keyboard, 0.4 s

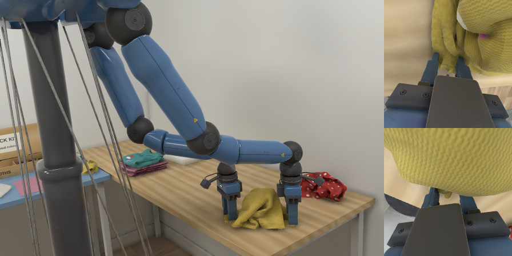R 293 553 1098, 1 100 0, 14 0 99, 40. L 92 551 1150, 1 100 0, 29 0 -96, 36. Base. Camera 1368, -1 20 98, 100 7 0

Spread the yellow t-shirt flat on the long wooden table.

R> f1 x6 L> f1 x7
